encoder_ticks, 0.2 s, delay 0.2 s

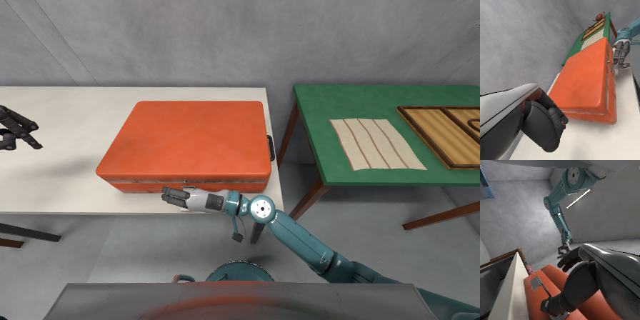R joints 17 10 -51 107 90 -26 -96, 349 167 72, 37 80 -46, -20 56 81, 69, tips 15 5 124, 21 88 125, 4 89 125. L joints 103 103 -83 101 126 -66 -51, 414 472 215, 12 -12 -98, -71 68 -17, 0, tips 21 -45 81, 17 -48 125, 6 -43 75. Torso joints 229. Base. Head 0 54. Camera 174 0 492, 58 0 -81, 0 -100 0
2246,2161,1468,3267,3070,1747,959,69,15,5,124,21,88,125,4,89,125,3217,3217,1102,3197,3486,1298,1468,0,21,-45,81,17,-48,125,6,-43,75,229,0,0,2048,2049,2668

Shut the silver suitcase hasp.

2248,2166,1461,3287,3038,1754,999,68,15,5,124,21,88,125,4,88,125,3217,3217,1102,3197,3487,1298,1468,0,22,-44,81,17,-48,125,6,-44,75,229,0,0,2048,2047,2667
